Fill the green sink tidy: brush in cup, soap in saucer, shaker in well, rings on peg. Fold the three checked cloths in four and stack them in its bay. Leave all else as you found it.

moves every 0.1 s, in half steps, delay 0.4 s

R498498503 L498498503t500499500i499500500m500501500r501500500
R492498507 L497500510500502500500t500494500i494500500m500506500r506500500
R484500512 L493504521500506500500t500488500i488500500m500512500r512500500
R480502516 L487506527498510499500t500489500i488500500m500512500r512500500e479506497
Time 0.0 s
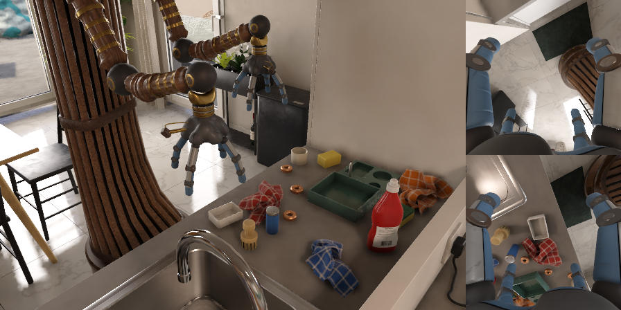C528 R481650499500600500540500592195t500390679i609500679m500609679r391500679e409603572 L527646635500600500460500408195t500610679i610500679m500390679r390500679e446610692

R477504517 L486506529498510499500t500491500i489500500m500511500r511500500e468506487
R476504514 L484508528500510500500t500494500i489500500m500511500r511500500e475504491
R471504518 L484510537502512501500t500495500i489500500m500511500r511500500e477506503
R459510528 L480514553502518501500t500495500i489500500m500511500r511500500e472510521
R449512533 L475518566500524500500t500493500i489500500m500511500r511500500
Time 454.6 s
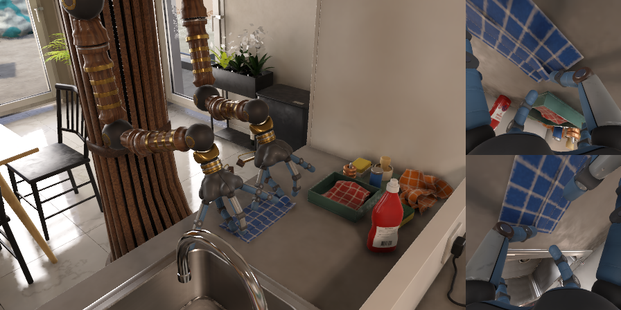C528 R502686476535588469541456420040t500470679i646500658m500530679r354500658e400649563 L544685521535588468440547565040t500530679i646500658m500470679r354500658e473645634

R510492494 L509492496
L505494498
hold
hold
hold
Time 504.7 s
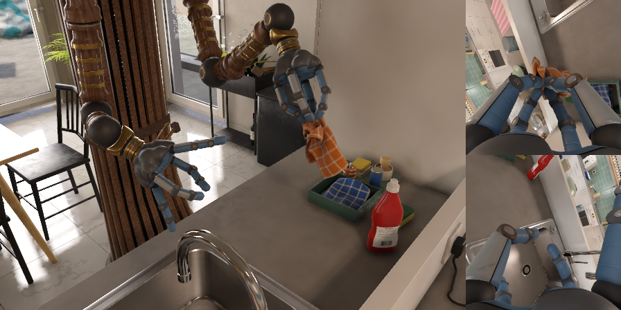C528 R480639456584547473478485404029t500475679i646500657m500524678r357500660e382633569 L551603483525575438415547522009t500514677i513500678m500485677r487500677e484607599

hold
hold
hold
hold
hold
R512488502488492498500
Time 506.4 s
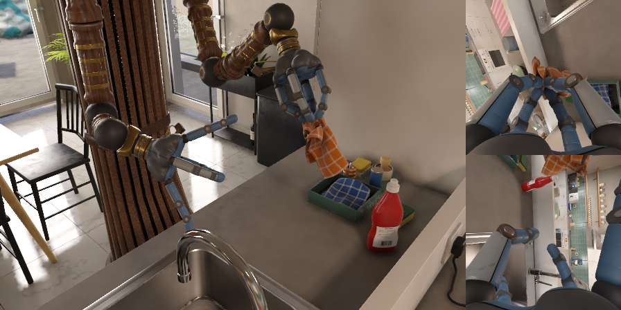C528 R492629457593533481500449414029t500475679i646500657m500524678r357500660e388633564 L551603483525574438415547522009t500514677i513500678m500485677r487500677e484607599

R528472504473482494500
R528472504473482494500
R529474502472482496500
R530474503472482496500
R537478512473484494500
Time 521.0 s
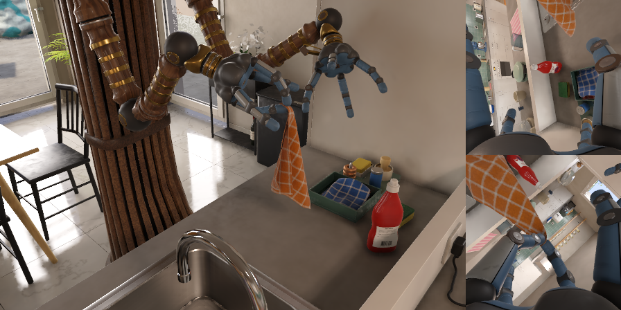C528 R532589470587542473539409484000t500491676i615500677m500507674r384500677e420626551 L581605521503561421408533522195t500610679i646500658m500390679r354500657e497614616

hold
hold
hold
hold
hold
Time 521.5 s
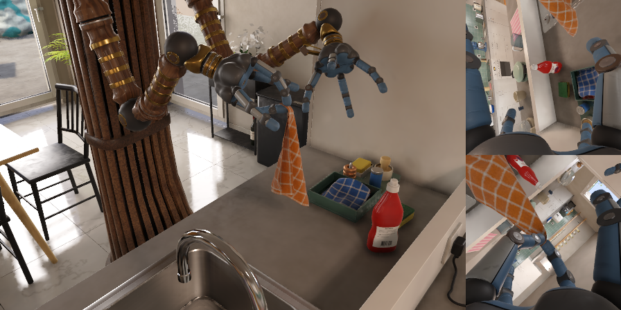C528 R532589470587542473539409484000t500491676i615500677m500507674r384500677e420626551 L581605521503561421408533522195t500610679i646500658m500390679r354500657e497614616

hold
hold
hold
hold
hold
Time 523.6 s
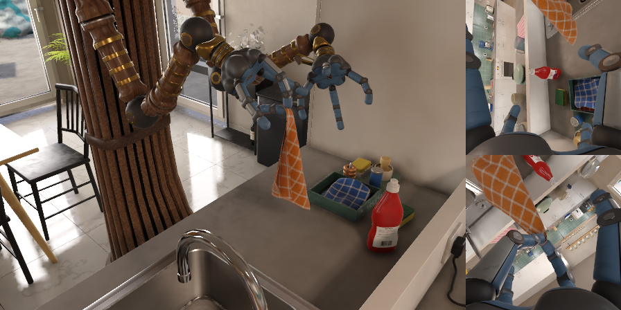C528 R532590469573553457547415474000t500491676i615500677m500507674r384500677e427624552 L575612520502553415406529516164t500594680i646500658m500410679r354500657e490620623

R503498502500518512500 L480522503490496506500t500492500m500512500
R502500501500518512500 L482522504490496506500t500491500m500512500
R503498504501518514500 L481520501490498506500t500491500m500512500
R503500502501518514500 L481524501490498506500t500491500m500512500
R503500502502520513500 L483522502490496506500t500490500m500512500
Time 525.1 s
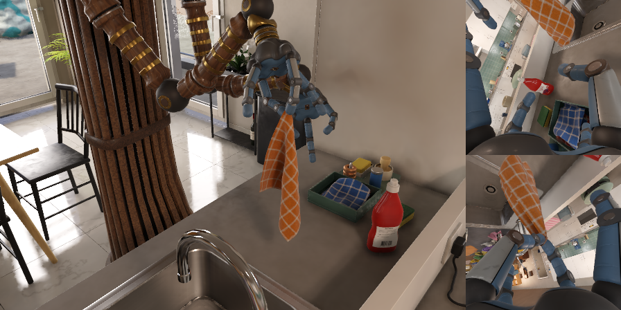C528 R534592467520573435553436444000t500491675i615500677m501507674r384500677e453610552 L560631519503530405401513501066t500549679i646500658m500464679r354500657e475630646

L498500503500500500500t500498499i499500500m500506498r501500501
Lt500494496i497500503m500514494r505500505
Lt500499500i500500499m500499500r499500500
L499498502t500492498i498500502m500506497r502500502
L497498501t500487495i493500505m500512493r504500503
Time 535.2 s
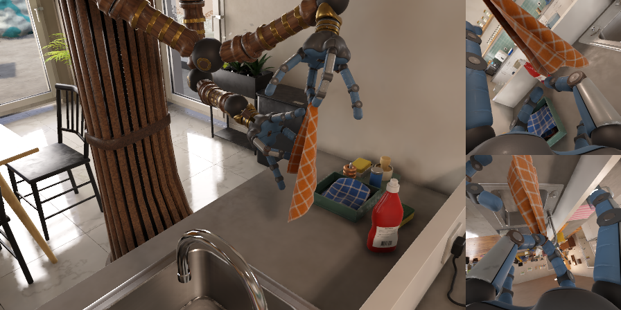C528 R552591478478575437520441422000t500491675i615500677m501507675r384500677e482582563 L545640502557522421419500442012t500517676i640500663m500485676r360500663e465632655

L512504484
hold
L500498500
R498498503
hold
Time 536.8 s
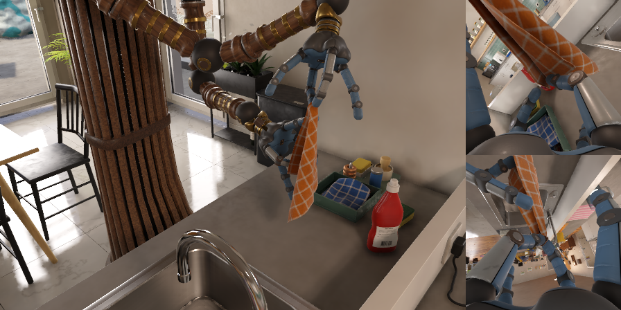C528 R552591477478575438520441422000t500491675i615500677m501507675r384500677e482582563 L553643492556523420418500443022t500521679i646500657m500479678r354500658e468630643

L499500502
hold
L499498502
hold
hold
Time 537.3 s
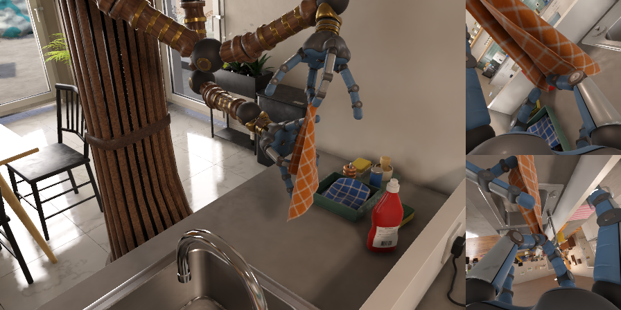C528 R552591478478575437520441422000t500491675i615500677m501507675r384500677e482582563 L553644492556523420418500443022t500521679i646500657m500479678r354500658e468630643

hold
hold
Lt500495500m500504500
hold
Lt500495500m500504500
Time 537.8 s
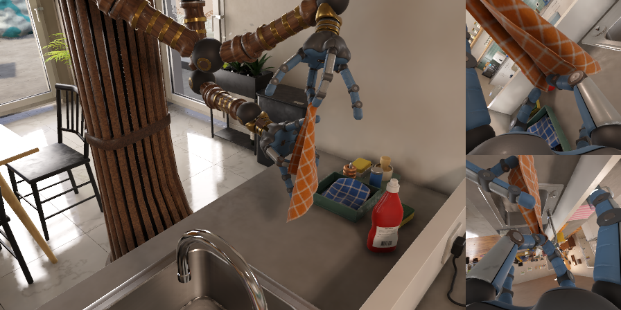C528 R552591477478575438520441422000t500491675i615500677m501507675r384500677e482582563 L553643492556523420418500443022t500521679i646500657m500479678r354500658e468630643

Lt500496500m500505500
Lt500496498i498500501m500506497r501500500
Lt500499500i500501500m500501500r500500499
Lt500497499i500500501m500504498r500500499
Lt500492496i496500503m500510494r504500504
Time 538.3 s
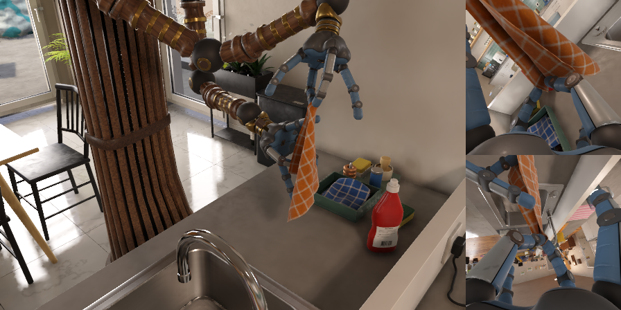C528 R552591477478575438520441422000t500491675i615500677m501507675r384500677e482582563 L553643492556523420418500443013t500516679i646500657m500483679r354500658e468630643

Lt500501500i500499500m500499501r499500499
Lt500500499m500500501r500500501
Lt500496498i501500499m500505497r505500504
Lt500492496i496500503m500511493r508500506
Lt500495498i492500506m500508495r508500506
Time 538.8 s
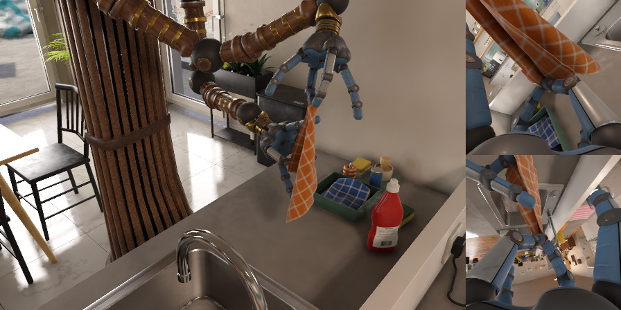C528 R552591477478575438520441422000t500491675i615500677m501507675r384500677e482582563 L553643492556523420418500443000t500510677i641500662m500490676r357500660e468630643

Li493500505m500506496r508500506
Lt500498499i496500503m500505497r508500505
Lm500504498r508500505
Lt500499500i501500499m500503499r508500505
Lt500495497i502500498m500509494r507500504
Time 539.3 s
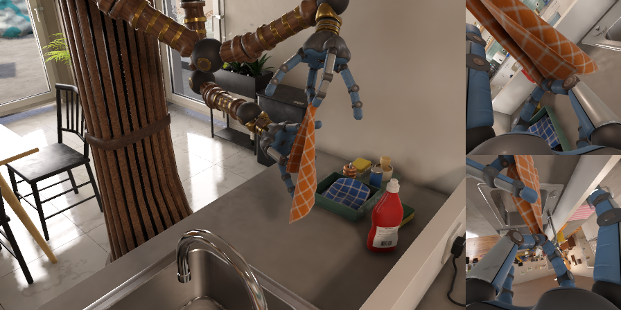C528 R552591477478575438520441422000t500491675i615500677m501507675r384500677e482582563 L553643492556523420418500443000t500508676i632500669m500491676r363500665e468630643

Lt500488493i502500498m500519488r507500504
Lt500485490i498500501m500523484r507500504
Li493500504r506500503
Li492500505r505500503
Li494500503r504500502
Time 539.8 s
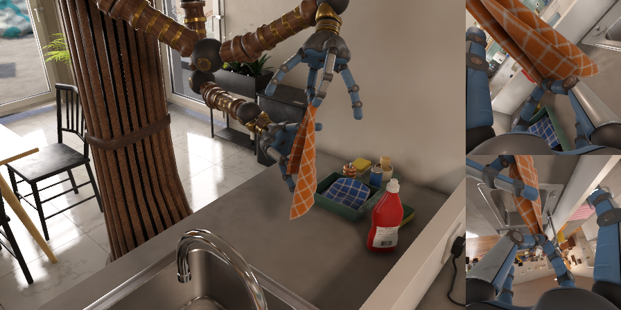C528 R552591477478575438520441422000t500491675i615500677m501507675r384500677e482582563 L553643492556523420418500443000t500508676i630500670m500491676r376500673e468630643

Li495500502
hold
Li496500502
R496500503 L500498504497500496500i495500502r501500500
R489500503e499502506 L498500508496504491500
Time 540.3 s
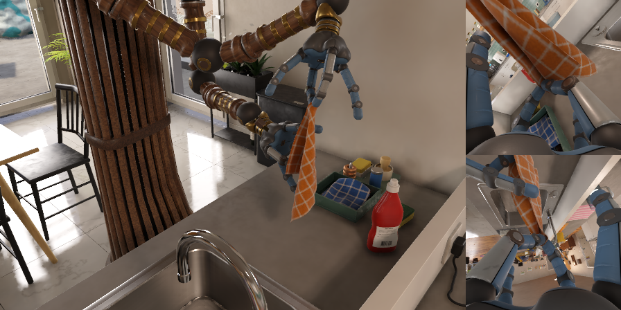C528 R552591477478575438520441422000t500491675i615500677m501507675r384500677e482582563 L553643492556523420418500443000t500507676i621500675m500491676r383500677e468630643

R485502503501498498500e497506514 L495502513493506487500
R485502503501496498500e495508518 L496500516493506484500
R485502503501496498500e495510513 L495498513494506485500
R483502502499498497500e492512507 L498498512497506489500
R485504503498498499500 L498500512500506491500
R485504503500498500500 L498500512501508489500
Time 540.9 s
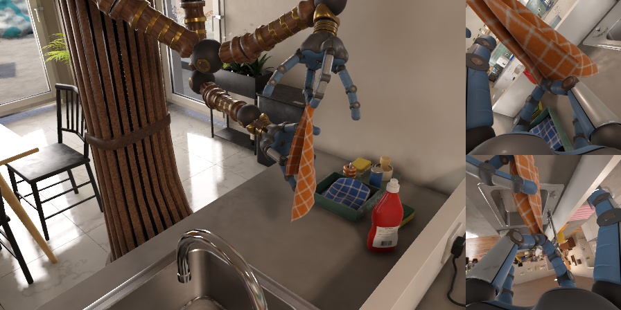C528 R550592477479575438520441422000t500491675i615500677m501507675r384500677e481584565 L553644493555517418417503444000t500507676i615500677m500491676r385500677e468630645

R483502502501498498500 L495498513501508489500
R483502502501496498500 L497496514502506492500
R485504503499496497500 L494498510504506493500
R485504503499498497500 L496498511504508493500
R484504500501498498500 L496498511502508492500
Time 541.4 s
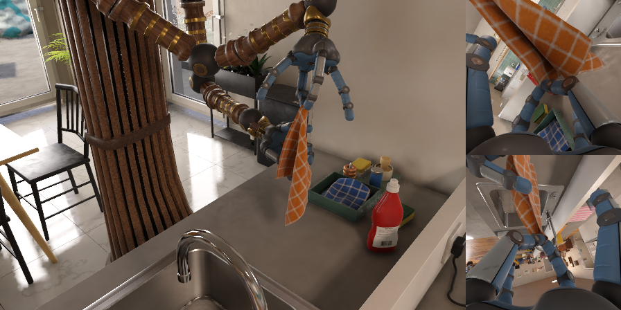C528 R546593477482576437522441422000t500491675i615500677m501507675r384500677e478589568 L552644497551509414414513450000t500507676i615500677m500491676r385500677e468631650

R486502501501498498500 L496498511504506493500
R485504503501496498500 L494496510505506491500
R485504503 L494494510505508491500
R485504503498498499500 L494496510506506494500
R485504503499498497500 L494496510506506494500
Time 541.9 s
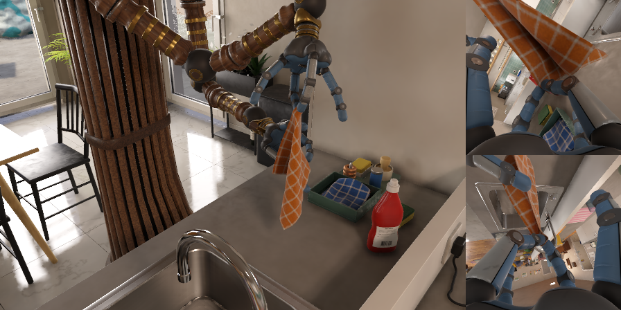C528 R542594477486576437523441423000t500491675i615500677m501507675r384500677e475592569 L552643499546509412412520456000t500507676i615500677m500491676r385500677e469632653

R485504503501496498500 L494496510506508494500
R485504503501496498500 L496494511506508494500
R485504503 L496494511506506494500
R483504502501498498500 L496494511506506494500
R483504502501496498500 L497494510506506494500
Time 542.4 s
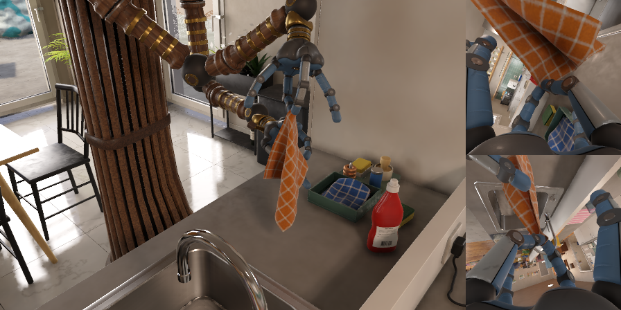C528 R538596478489577437524440423000t500491675i615500677m501507675r384500677e470597569 L550643502541511410412529463000t500507676i615500677m500491676r385500677e468632656

R485506503499496497500 L496494511507506492500
R482506504499496497500 L495494513508508493500
R476510502501496498500 L495492518512510491500
R473512503502496497500 L494490519515510490500
R470512504500494496500 L492490518515510490500
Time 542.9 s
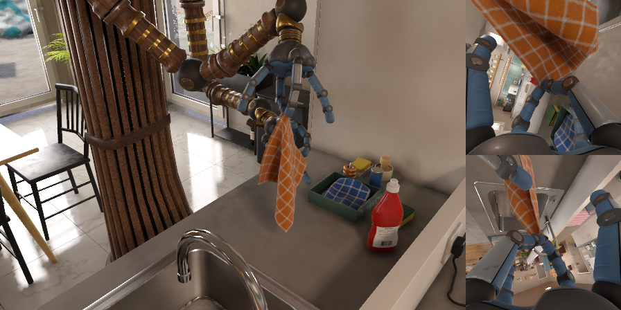C528 R534598478493577437526440424000t500491675i615500677m501507675r384500677e466601570 L549642505536514408411536470000t500507676i615500677m500492676r385500677e467632658

R472512505500492496500 L493490517518512489500
R472514505499494497500 L493488517518512489500
R472514505501494498500 L495486518518510489500
R472514505502494497500 L492488518518510489500
R472514505500494496500 L491488516518510489500
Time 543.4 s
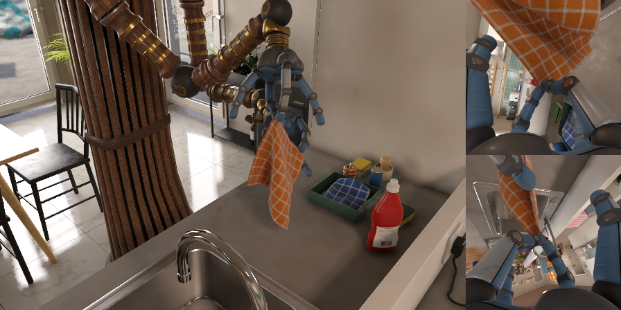C528 R529600478498578437528440425000t500491675i615500677m501507675r384500677e460607571 L548640509530521407413546482000t500507676i615500677m500492676r385500677e466632659

R472514505500494496500 L491488516518510489500
R472514505502494497500 L491486516519508490500
R474514506502494497500 L489486515520508488500
R474516506500494496500 L489486515520510488500
R473516508500494496500 L489488515519508490500
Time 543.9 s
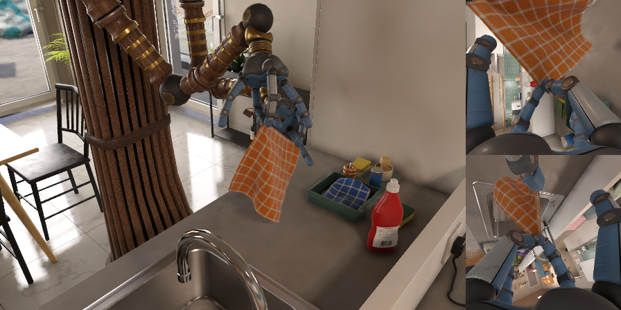C528 R522605479505578437531439427000t500491675i615500677m501507675r384500677e451614571 L546638513524534409418557500000t500507676i615500677m500492676r385500677e467632659

R473516508502494497500 L489486515518508487500
R475516509502494497500 L488484514518508487500
R476516507500494496500 L489486512520508488500
R476516507499494497500 L489486512520508488500
R475518509501494498500 L489486512518508487500
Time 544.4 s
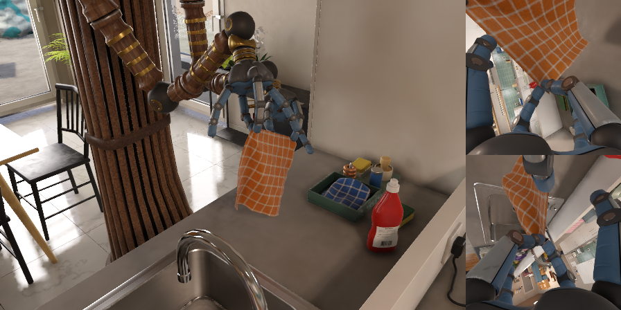C528 R515609481513578439532438428000t500491675i615500677m501507675r384500677e440620571 L544635518521548415425564517000t500507676i615500677m501492676r385500677e469632657

R475518509502494497500 L487484511518508487500
R476516510500492496500 L487484511519506486500
R476516510500492496500 L486484513519506486500
R476518510502494497500 L484486512521508487500
R476518510502494497500 L485486510519508486500
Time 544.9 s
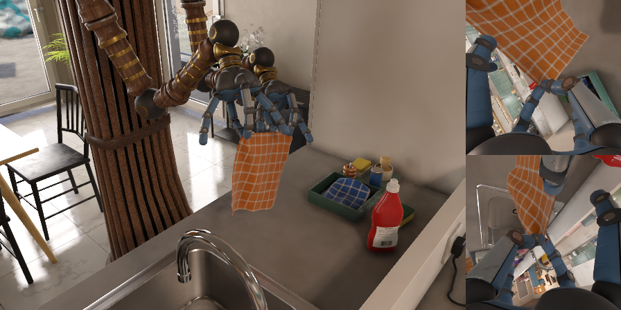C528 R508615482519578440535438430000t500491675i615500677m501507675r384500677e428625570 L541632521522560423435568535000t500507676i615500677m501492676r385500677e471631654

R481514510500494496500 L489488508515506490500
R490506506 L494494506507502495500
R496500503500500500500
hold
hold
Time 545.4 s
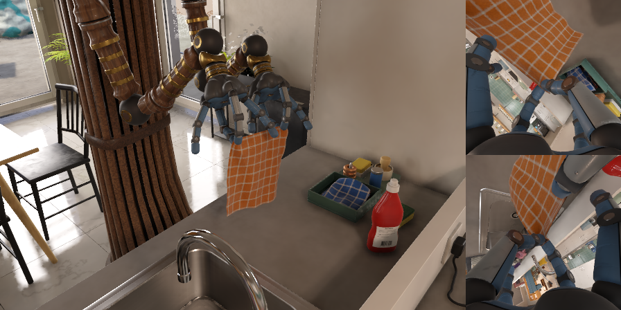C528 R502620485526577442537437432000t500491675i615500677m501507675r384500677e415630568 L537628524526570433448568552000t500507676i615500677m501492676r385500677e474631650

hold
hold
hold
R492506507501498498500 L493492505507504495500
R482514511500494496500 L485486510516506488500
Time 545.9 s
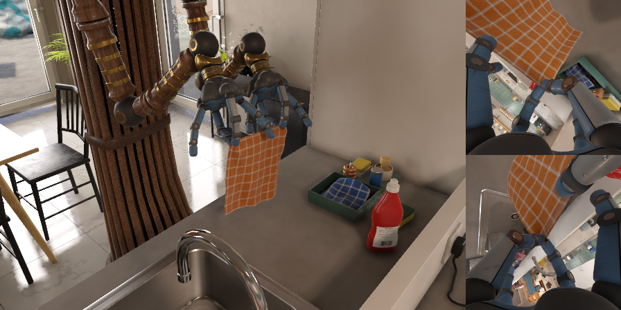C528 R501621485527577443537437432000t500491675i615500677m501507675r384500677e412630568 L537628525527571436450568554000t500507676i615500677m501492675r385500677e474630649

R475518511500492496500 L482484511518506485500
R477516512500494496500 L482486508518506485500
R486510508 L490492506512504491500
R497504505500498500500
hold
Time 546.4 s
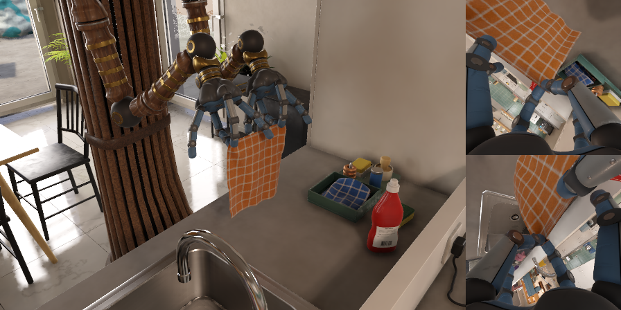C528 R499623486530577444538436433000t500491675i615500677m501507675r384500677e403632567 L535626526530574440456566561000t500507676i615500677m501492675r385500677e475630646

hold
hold
hold
R499498502 L500500504
hold
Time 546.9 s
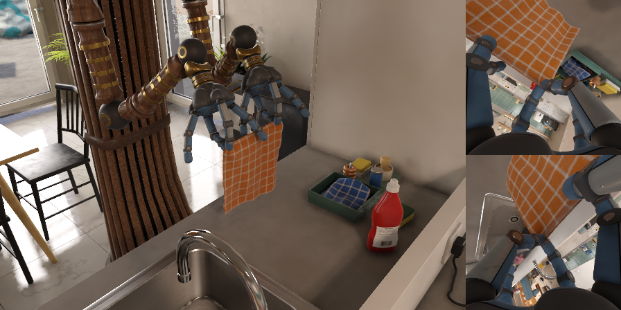C528 R497625487533577444539436434000t500491675i615500677m501507675r384500677e399632566 L533625527532577444461564566000t500507676i615500677m501492675r385500677e476629645

hold
hold
hold
hold
hold
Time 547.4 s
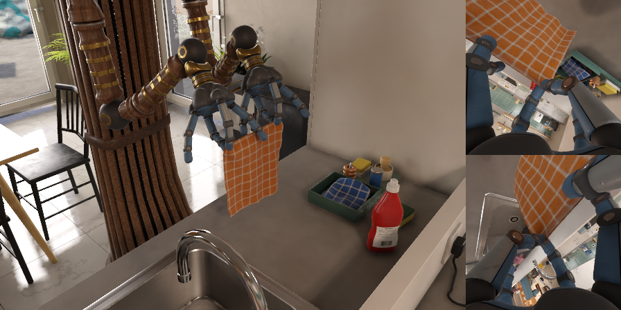C528 R497625487533577444539436434000t500491675i615500677m501507675r384500677e399632566 L533625527532577444461564566000t500507676i615500677m501492675r385500677e476630645

hold
hold
hold
hold
hold
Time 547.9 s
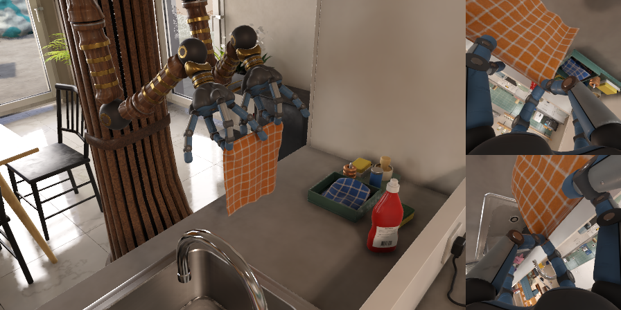C528 R497625487533577444539436434000t500491675i615500677m501507675r384500677e399632566 L533625527532577444461564566000t500507676i615500677m501492675r385500677e476630645

hold
hold
hold
hold
hold
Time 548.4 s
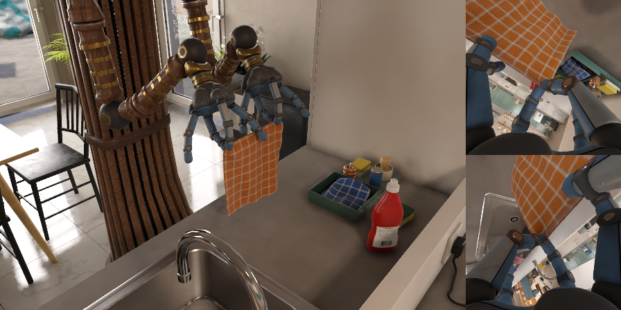C528 R497625487533577444539436434000t500491675i615500677m501507675r384500677e399632566 L533625527532577444461564566000t500507676i615500677m501492675r385500677e476629645

hold
hold
hold
hold
hold
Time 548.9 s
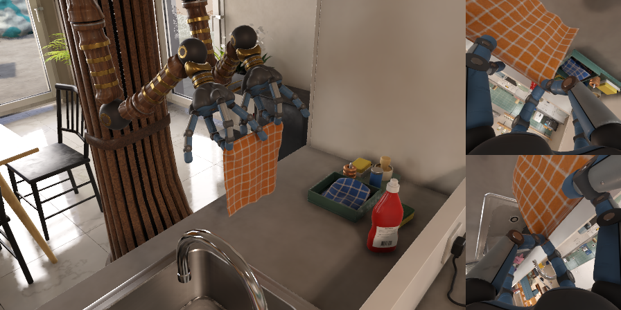C528 R497625487533577444539436434000t500491675i615500677m501507675r384500677e399632566 L533625527532577444461564566000t500507676i615500677m501492675r385500677e476629645

hold
R489514512502502501500 L489508512502502501500
R479530521503502502500 L479518521503502502500
R477534524503502502500 L475520525503502502500
R480532523503502502500 L477518524503502502500
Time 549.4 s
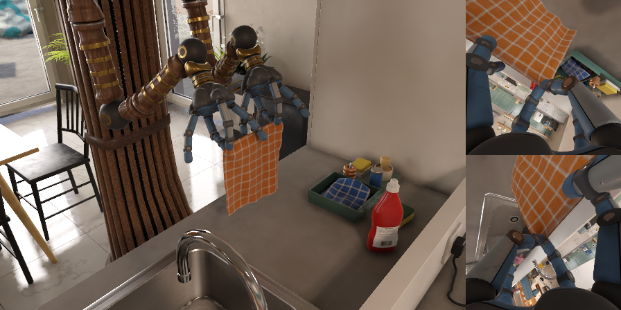C528 R497625487533577444539436434000t500491675i615500677m501507675r384500677e399632566 L533625527532577444461564566000t500507676i615500677m501492675r385500677e476629645

R491528511 L491518511
R503524499 L505518498
R510522494 L511516492
R511520492 L511516492
R513518489 L514518492
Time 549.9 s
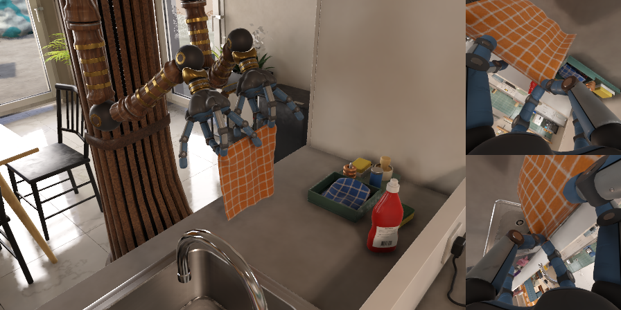C528 R492632492530578446538438432000t500491675i615500677m501507675r384500677e390633565 L528629531530578446462562568000t500507676i615500677m501492675r385500677e472631649

R516518488 L516518488
R519518486 L518518487
R518520485 L519518486
R518520485 L519520486
R518520485 L519520486
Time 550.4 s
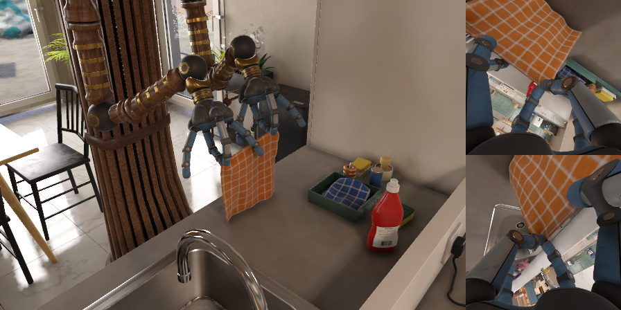C528 R495639489530579446538438431000t500491675i615500677m501507675r384500677e390633565 L531635529530579446461562569000t500507676i615500677m501492675r385500677e472631649

R519522483 L520522484
R521526482 L521526482
R524528481 L524528481
R524528481 L524528481
R524528481 L522528480
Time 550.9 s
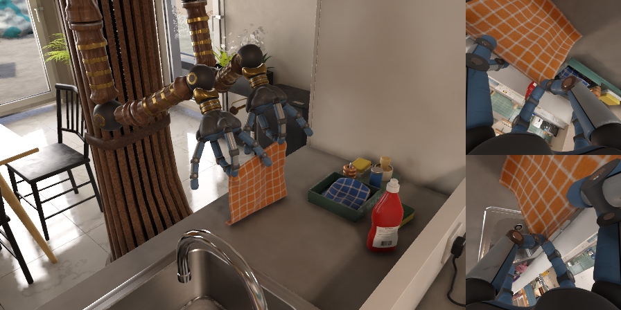C528 R500645484530579446538438431000t500491675i615500677m501507675r384500677e395632566 L537641524530579446461561569000t500507676i615500677m501492675r385500677e475630646

R522528480 L522528480
R521528482 L524528481
R523528483 L524528481
R521526482 L523526483
R519524483 L523524483
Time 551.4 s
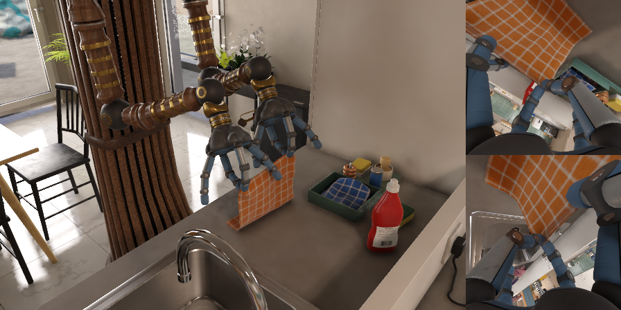C528 R507653478530579446538439431000t500491675i615500677m501507675r384500677e401632566 L543649517530579447461561569000t500507676i615500677m501492675r385500677e478629643

R519524486 L520524484
R519526486e531496506 L520526484
R520524484 L520526484
R519524486 L520526484
R519524483 L520526484
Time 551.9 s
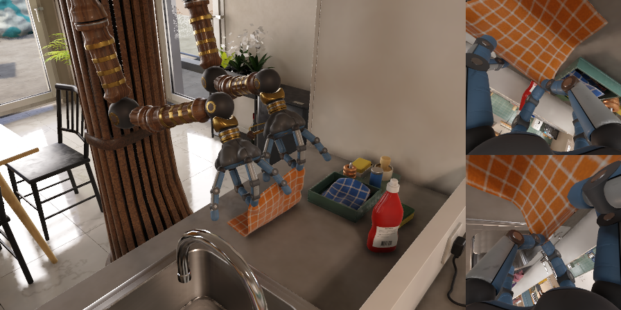C528 R514662472530579446538439431000t500491675i615500677m501507675r384500677e409631566 L551658511530579446461561569000t500507676i615500677m501492675r385500677e483627638

R518522485 L520522484
R511512492 L511512492
L502502501
hold
hold
